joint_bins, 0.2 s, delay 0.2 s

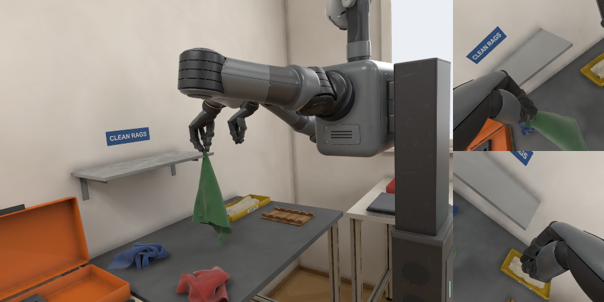R joints 52 27 -44 119 30 -109 64, 529 6 379, -1 -1 -100, 100 7 -1, 0, tips 16 42 122, 24 52 125, 6 51 124, -13 52 121. L joints 62 92 -59 141 61 -72 77, 507 206 379, -2 0 -100, -100 -8 2, 0, tips 15 -41 124, 23 -47 124, 6 -52 125, -13 -47 121. Torso joints 777. Base. Camera -297 927 502, 69 -71 -13, -72 -69 -8

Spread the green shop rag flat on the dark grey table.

129 128 129 128 129 127 128 0 128 128 128 128 128 128 128 128 128 128 128 128 129 129 129 128 130 128 127 1 128 128 128 128 128 128 128 128 128 128 128 128 126 128 128 128
